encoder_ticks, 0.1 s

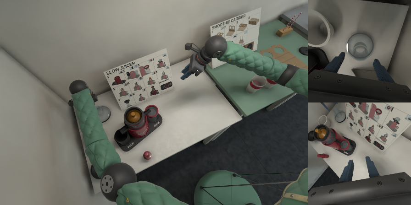R joints 48 31 -44 113 -124 89 18, 778 -54 332, 33 40 -86, 65 -75 -10, 34. L joints 67 27 -61 40 -116 84 -101, 1043 413 130, 0 0 -100, 94 -35 0, 80. Torso joints 798. Base. Camera 454 346 972, 40 -25 -88, -61 -79 -5
2590,2402,1552,3333,643,3057,2258,34,2810,2352,1350,2499,723,3008,895,80,798,0,0,2048

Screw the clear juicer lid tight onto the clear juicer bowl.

2591,2407,1552,3333,642,3065,2266,34,2808,2348,1347,2490,721,3003,893,80,797,0,0,2048
